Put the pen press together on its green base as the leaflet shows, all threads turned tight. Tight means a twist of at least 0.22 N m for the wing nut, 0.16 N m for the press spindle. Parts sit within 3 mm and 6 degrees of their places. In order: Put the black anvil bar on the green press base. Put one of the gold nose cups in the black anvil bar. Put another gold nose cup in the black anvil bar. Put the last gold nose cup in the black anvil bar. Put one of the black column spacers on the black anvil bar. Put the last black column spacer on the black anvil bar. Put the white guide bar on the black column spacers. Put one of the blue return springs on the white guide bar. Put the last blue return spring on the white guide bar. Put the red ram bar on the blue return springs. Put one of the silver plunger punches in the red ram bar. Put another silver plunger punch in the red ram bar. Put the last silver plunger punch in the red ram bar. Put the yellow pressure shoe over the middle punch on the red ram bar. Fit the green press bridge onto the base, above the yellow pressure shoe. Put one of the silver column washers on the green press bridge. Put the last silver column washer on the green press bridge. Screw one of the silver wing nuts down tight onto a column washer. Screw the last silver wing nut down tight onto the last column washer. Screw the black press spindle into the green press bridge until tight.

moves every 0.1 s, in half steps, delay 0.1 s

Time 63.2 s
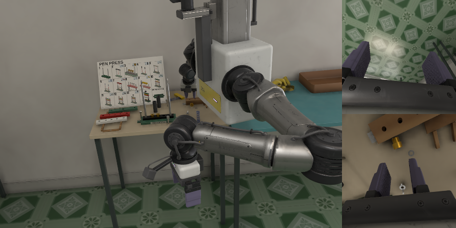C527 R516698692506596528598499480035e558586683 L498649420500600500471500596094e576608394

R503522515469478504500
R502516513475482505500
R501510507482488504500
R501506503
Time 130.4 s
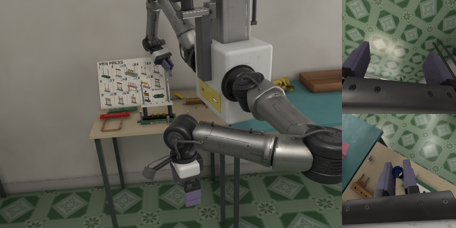C527 R488640659554562442427501432017e485540652 L498648420500600500471500596094e576607394

R495516502497496501500e514516525
Re505506512
hold
hold
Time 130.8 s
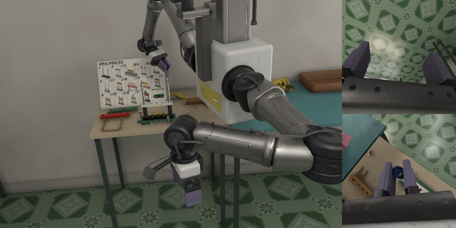C527 R485642660557561445431500428017e488543657 L498648420500600500471500596094e576607394

R499508502
R499516502
R500526500
R500536500503500499500
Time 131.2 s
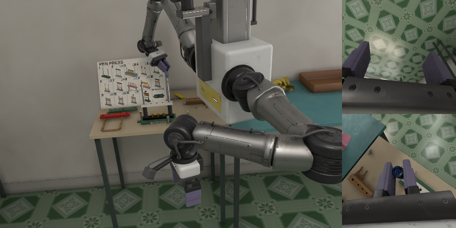C527 R485644661557561445431500428017e487545659 L498649420500600500471500596094e576607394

R500546500
R500548500
R500532500
hold
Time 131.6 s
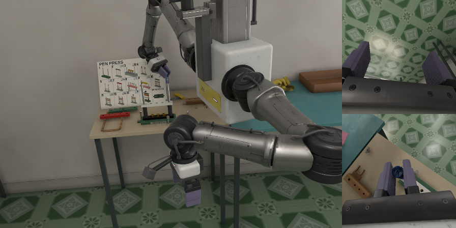C527 R485653661557561446431501428017e484551663 L498649420500600500471500596094e576607394

hold
hold
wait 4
R501528503
R501558503
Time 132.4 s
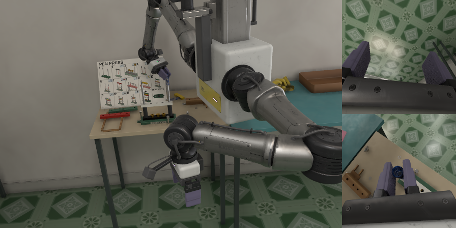C527 R485654661557562446431501428017e484552664 L498649420500600500471500596094e576607394

R502578501
R502582501
R502568501
R502550501
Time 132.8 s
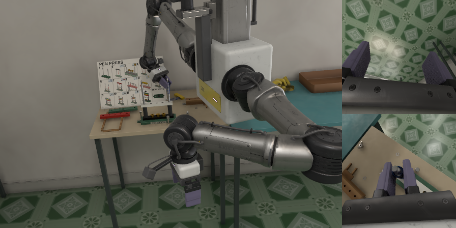C527 R485670661557561446431501428017e481566671 L498649420500600500471500596094e576607394

R502534501e492530511
R501526503e492524507
R501522503500500500500e496520507
R502520501500500500500e496520507
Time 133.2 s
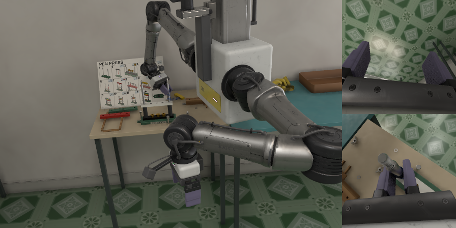C527 R485677661557562445431500428017e480570673 L498649420500600500471500596094e576607394

R502512501
hold
hold
hold
hold
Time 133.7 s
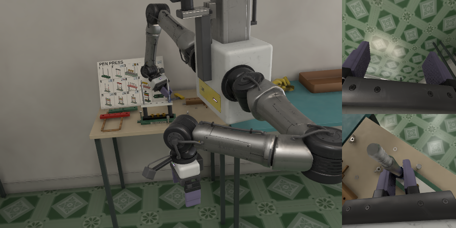C527 R485679661557561445431500428017e479573674 L498649420500600500471500596094e576607394

hold
hold
R500500500500500500510
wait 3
R494496508
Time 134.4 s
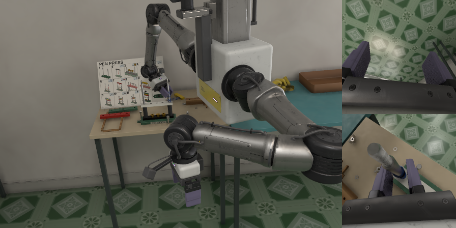C527 R485679661557561445431500428027e479573674 L498649420500600500471500596094e576608394

R474488527
R462488550502496505500
R469498572504484514500
R487512584506474523500
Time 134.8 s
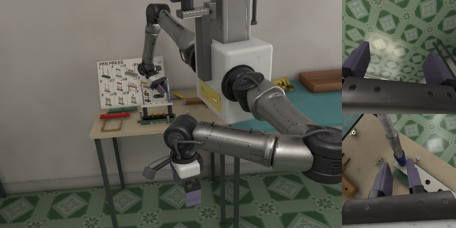C527 R480677668556564447432499426027e480573674 L498649420500600500471500596094e576607394

R508526583506466531500
R523536580507462533505
R527540578506460535500
R526538579508460536500
